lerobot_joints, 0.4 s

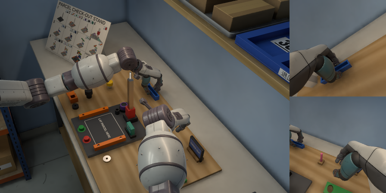R joints 90 33 -76 102 39 -63 75, 789 46 120, 6 32 -95, 100 5 8, 26, tips 22 34 153, 29 80 154, 6 81 154. L joints 60 35 -20 82 33 -69 13, 878 386 36, 5 0 -100, -100 -1 -5, 18, tips 21 -39 153, 30 -77 154, 6 -78 154. Torso joints 482. Base. Camera 268 -699 1057, 35 67 -65, 90 -44 3
{"right_j1.pos": 90.1, "right_j2.pos": 32.6, "right_j3.pos": -75.6, "right_j4.pos": 101.9, "right_j5.pos": 39.5, "right_j6.pos": -62.8, "right_j7.pos": 75.1, "right_grip.pos": 22, "right_thumb_x.pos": 21.5, "right_thumb_y.pos": 33.9, "right_thumb_z.pos": 152.7, "right_index_x.pos": 29.5, "right_index_y.pos": 79.5, "right_index_z.pos": 154.1, "right_middle_x.pos": 5.9, "right_middle_y.pos": 81.1, "right_middle_z.pos": 154.0, "left_j1.pos": 59.8, "left_j2.pos": 34.7, "left_j3.pos": -20.2, "left_j4.pos": 82.0, "left_j5.pos": 33.1, "left_j6.pos": -69.2, "left_j7.pos": 12.8, "left_grip.pos": 15, "left_thumb_x.pos": 21.3, "left_thumb_y.pos": -38.9, "left_thumb_z.pos": 152.7, "left_index_x.pos": 29.8, "left_index_y.pos": -77.3, "left_index_z.pos": 154.3, "left_middle_x.pos": 6.4, "left_middle_y.pos": -77.6, "left_middle_z.pos": 154.5, "t1.pos": 481.8, "forward.pos": 0.0, "left.pos": 0.0, "turn_left.pos": 0.0}

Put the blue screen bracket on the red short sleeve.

{"right_j1.pos": 95.1, "right_j2.pos": 33.9, "right_j3.pos": -78.6, "right_j4.pos": 95.8, "right_j5.pos": 41.0, "right_j6.pos": -68.2, "right_j7.pos": 66.4, "right_grip.pos": 23, "right_thumb_x.pos": 21.4, "right_thumb_y.pos": 34.0, "right_thumb_z.pos": 153.3, "right_index_x.pos": 29.8, "right_index_y.pos": 81.4, "right_index_z.pos": 154.3, "right_middle_x.pos": 5.9, "right_middle_y.pos": 82.2, "right_middle_z.pos": 154.3, "left_j1.pos": 59.8, "left_j2.pos": 34.7, "left_j3.pos": -20.3, "left_j4.pos": 81.9, "left_j5.pos": 33.1, "left_j6.pos": -69.1, "left_j7.pos": 12.8, "left_grip.pos": 3, "left_thumb_x.pos": 23.5, "left_thumb_y.pos": -62.8, "left_thumb_z.pos": 145.1, "left_index_x.pos": 29.3, "left_index_y.pos": -61.5, "left_index_z.pos": 149.1, "left_middle_x.pos": 6.7, "left_middle_y.pos": -68.8, "left_middle_z.pos": 151.3, "t1.pos": 482.5, "forward.pos": -0.1, "left.pos": 0.0, "turn_left.pos": 0.0}
